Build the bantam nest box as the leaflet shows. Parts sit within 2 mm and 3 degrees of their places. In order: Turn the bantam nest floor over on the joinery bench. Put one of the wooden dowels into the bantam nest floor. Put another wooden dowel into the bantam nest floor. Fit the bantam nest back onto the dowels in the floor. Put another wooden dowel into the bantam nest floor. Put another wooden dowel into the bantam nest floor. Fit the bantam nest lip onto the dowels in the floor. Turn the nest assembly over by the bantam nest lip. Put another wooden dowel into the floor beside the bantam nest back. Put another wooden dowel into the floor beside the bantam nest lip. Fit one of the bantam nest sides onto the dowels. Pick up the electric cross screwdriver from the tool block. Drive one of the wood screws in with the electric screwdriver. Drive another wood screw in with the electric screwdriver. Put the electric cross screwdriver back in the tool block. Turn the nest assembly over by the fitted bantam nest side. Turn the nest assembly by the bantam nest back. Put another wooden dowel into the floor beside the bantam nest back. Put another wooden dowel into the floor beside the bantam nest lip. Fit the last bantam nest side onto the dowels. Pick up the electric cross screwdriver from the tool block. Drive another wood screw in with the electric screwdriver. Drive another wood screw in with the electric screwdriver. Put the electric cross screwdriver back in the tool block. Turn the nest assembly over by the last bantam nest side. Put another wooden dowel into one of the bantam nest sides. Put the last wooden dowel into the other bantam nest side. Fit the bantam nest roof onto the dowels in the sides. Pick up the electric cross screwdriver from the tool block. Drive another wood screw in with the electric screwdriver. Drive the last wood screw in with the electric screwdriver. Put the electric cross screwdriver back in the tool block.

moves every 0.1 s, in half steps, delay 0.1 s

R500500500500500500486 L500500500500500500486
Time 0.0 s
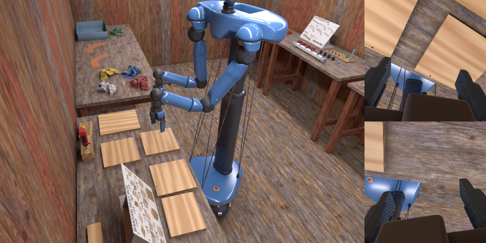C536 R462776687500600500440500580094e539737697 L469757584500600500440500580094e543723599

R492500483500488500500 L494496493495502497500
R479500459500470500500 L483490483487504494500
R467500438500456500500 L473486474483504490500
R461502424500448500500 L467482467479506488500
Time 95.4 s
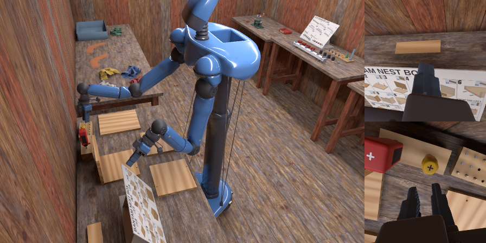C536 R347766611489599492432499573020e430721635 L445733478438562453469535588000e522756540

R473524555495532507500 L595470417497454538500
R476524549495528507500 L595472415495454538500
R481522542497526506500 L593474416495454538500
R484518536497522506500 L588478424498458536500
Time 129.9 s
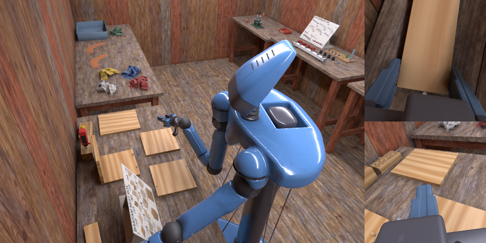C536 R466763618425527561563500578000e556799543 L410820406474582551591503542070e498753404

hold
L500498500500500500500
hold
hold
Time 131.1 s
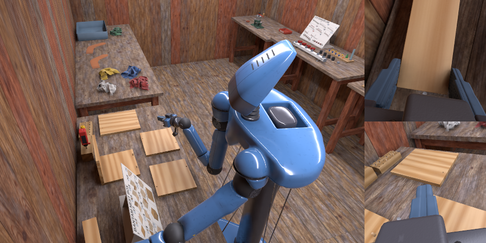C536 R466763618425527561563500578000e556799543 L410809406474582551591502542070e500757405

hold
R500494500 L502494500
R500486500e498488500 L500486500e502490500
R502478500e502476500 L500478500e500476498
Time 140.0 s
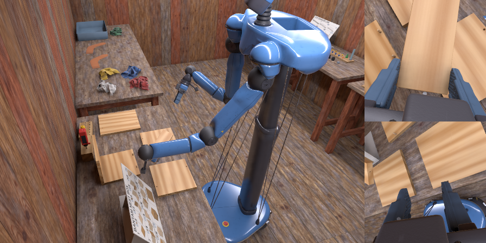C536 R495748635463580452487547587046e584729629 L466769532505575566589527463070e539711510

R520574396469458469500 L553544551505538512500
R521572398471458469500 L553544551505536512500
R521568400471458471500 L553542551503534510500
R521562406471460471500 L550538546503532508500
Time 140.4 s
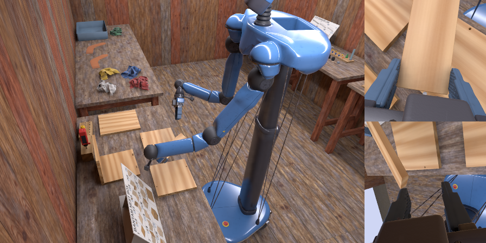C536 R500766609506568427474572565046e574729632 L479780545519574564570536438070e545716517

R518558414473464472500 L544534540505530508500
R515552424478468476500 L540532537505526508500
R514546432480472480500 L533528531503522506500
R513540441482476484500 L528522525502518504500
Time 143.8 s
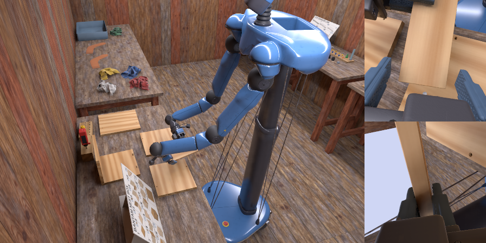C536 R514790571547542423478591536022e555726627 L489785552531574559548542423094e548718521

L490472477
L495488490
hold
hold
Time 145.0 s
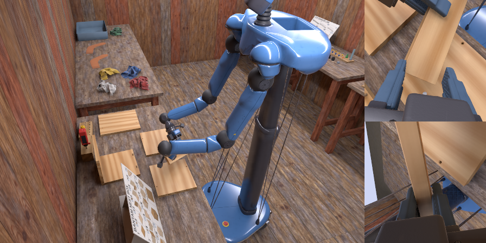C536 R506796575549567445444573540022e549724624 L489781550507579561583530453054e563725521

R469510515515472529500 L511500505493442493460
R469510513513470527500 L514500505495442492466
R469508511513470527500 L516500503497442492500
R469504511513470527500 L516502501497442492500
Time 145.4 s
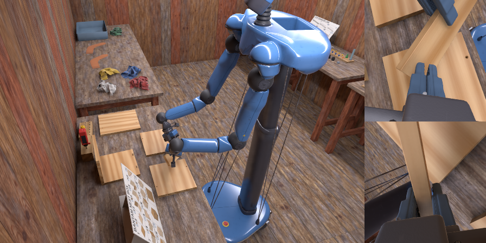C536 R498799578542584466420553529022e545722620 L492782551483582555598522498000e582729523

R467504511511470527500 L516504501497442492500
R467502509511468527500 L518508500499442492500
R467500509510468525500 L518512500501442492500
R467498509508468525500 L518518498503442494500
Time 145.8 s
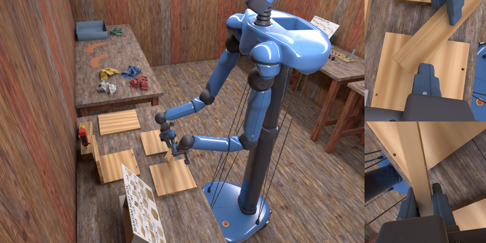C536 R491799580532593480407535514022e545722618 L496783551468584544592517535000e593730523

R467496507508466525500 L516522499505442493500
R466494505508466525500 L516528501507440493500
R464492503508466525500 L512532503508442495500
R468490499508466523500 L511540505510442497500
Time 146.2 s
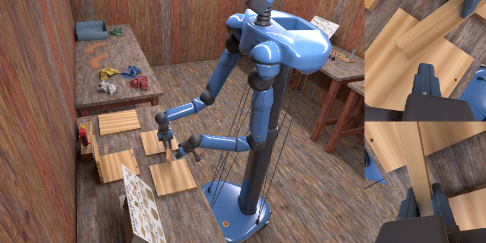C536 R483798582515599495402514487022e546722616 L499789551454584528564510576000e605729521

R470488497506468522500 L509544505514444499500
R472488497504472518500 L509540505514452501500
R478488496503476514500 L506532503512460501500
R488492497 L502518502508476501500
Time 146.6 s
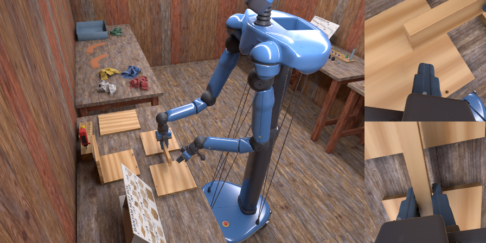C536 R476796581501600500406501466022e547722615 L501798552445582517532501595000e606728519

R498496498500496504500
R500498500 L500500500
hold
hold
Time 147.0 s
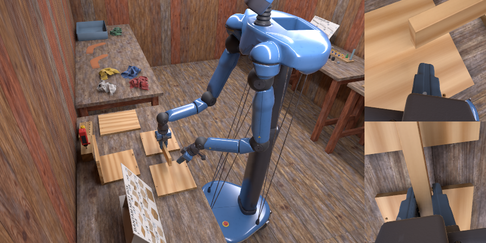C536 R476796581499600501407500464022e547722615 L501799552445582516528500596000e606728519

hold
B501500500
B505500500
B511500500
B517501499
L496502500 B523501499
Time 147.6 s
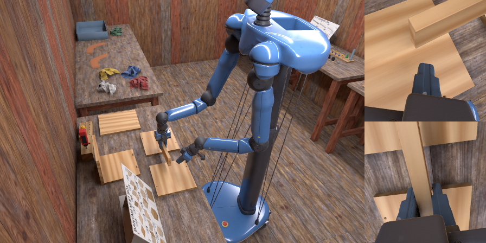C536 R474795581499600501407499464022e543722614 L498799551444581516528500596000e602728518

B527501500
B531501500
B533501499
B535501499
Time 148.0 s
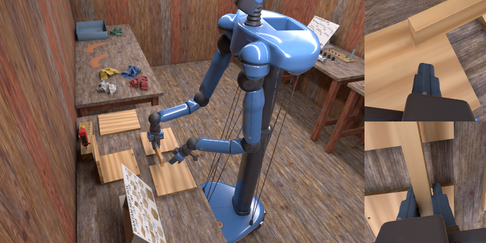C536 R460796579499600501407500464022e530722612 L485799550445582516529500596000e589728516

B535501500
B536502500
B535502499
B533501499
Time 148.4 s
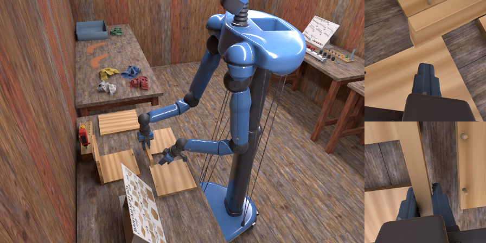C536 R447796577499600501407500464022e518722611 L471799548445582516529500596000e577728514

B531501500
B528501500
B523501499
B518500499
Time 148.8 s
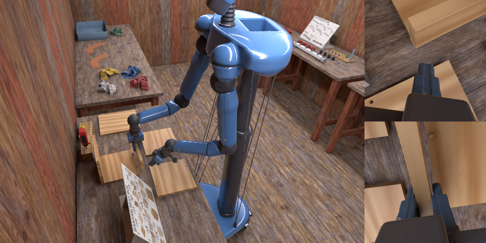C536 R432796575500600501406500465022e504722609 L457799546445582517529500596000e563728512

B513500500
B507500500
hold
hold
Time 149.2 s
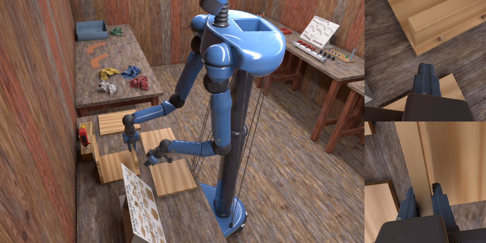C536 R426796575500600501406500465022e498722608 L451799545445582517529500596000e557728512

hold
hold
hold
hold
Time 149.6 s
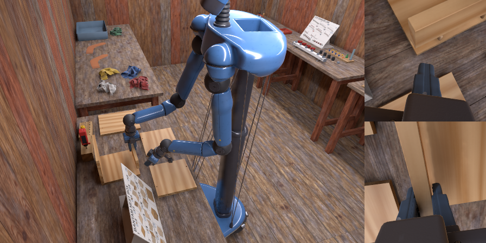C536 R427795575499600501406500465022e498722608 L452799545445582517529500596000e557728512

R498514500 L498502500
R498528502 L500502500500498498500
R500530502
R502526502
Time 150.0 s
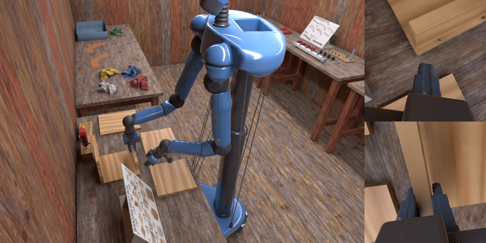C536 R426800575500600501406500465022e497721607 L451799545445582516528500596000e556728512

R500514500
hold
R500498500
hold
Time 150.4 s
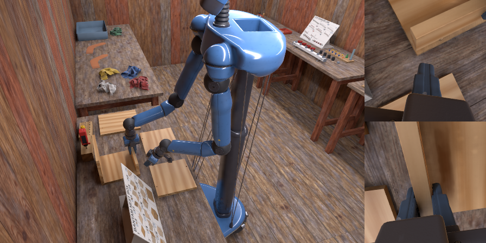C536 R426803575499600501406500465022e496721607 L451799545445582516528500596000e556728512

hold
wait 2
R502496498 L502500498
hold
R500498500
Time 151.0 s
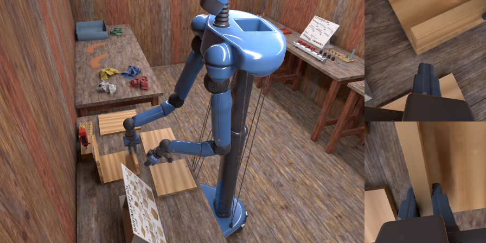C536 R427803575499600501406500465022e496721607 L451800545445582516528500596000e556728512

hold
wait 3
R502502504
R505504506498498500500
R505504506
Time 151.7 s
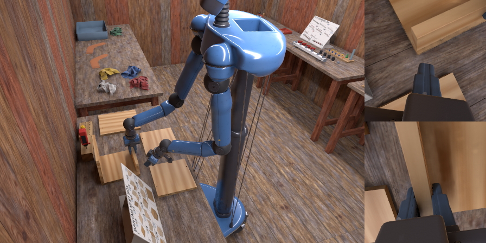C536 R427803575500600500407500465022e497722608 L452800545445582516528500596000e556728512

R502500502500500500500
hold
hold
hold
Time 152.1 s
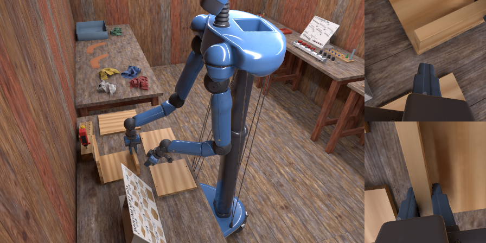C536 R427803576499600500407500464022e497722608 L452800545445582516528500596000e556728512

R500500500498500502500
R500500500498500504500
R502502500
R502504500
R500506500
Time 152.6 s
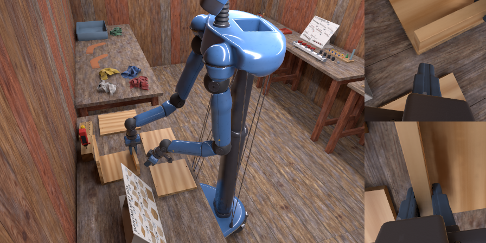C536 R427804576498600499407498464022e498722608 L452800545445582516528500596000e556728512

R500508500
R500508500
R500506500
hold
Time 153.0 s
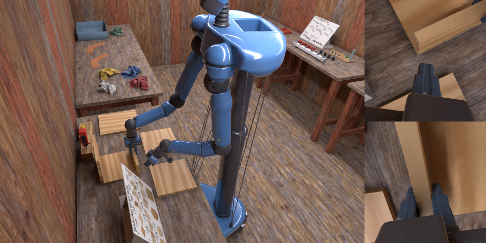C536 R427805576498600500407498464022e497722608 L452799545445582516528500596000e556728512

hold
hold
R502512500
R502516500
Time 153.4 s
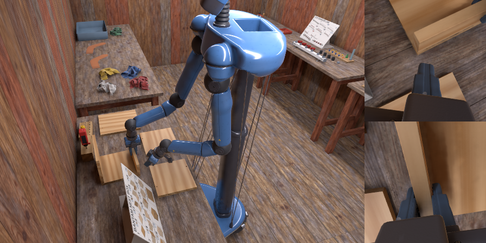C536 R427806576498600499407498464022e497722608 L452799545445582516528500596000e556728512

hold
R502508500500500500522 L498500500
hold
hold
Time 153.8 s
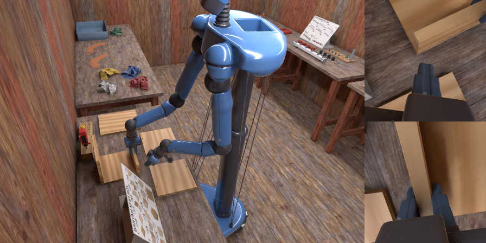C536 R427806576497600499407497464022e497722608 L452799545445582516528500596000e556728512

hold
hold
hold
hold
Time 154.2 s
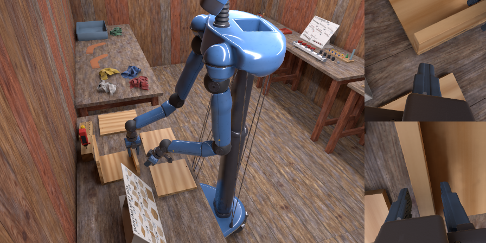C536 R427807575498600500407498464044e497722608 L451799545445582516528500596000e556728512

hold
hold
hold
R500502500
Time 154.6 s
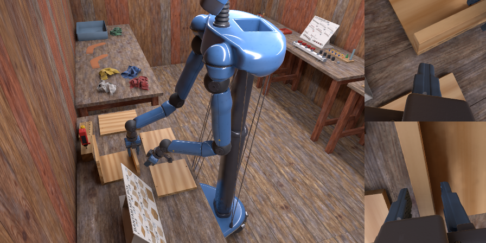C536 R427807576498600499407498464044e497722608 L452799545445582516528500596000e556728512

hold
hold
hold
R500472502 L489490507497502490500
R502446502500500500460 L477482512492504479500
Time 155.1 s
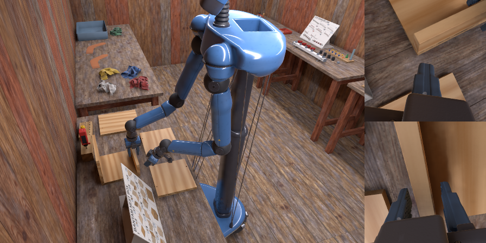C536 R427807576498600500407498464044e497722608 L452799545445582516528500596000e556728512

R501442506500508500460 L472480517491504473500
R497446510500518500460 L472480517491504469500
R494460519500534498500 L470478517489504467500
R491476527500550498500 L468478519487504467500
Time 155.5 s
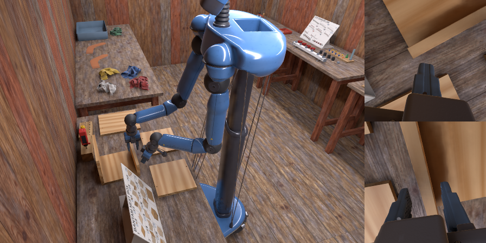C536 R427794577497600500404497474040e501723610 L445795549466593511532500595000e538729518

R489484529500558498468 L468480519489506467500
R487490531500560498500 L470484517489506467500
R487494531500560498500 L471492515489504471500
R489500531500558498500 L475500514491504475500
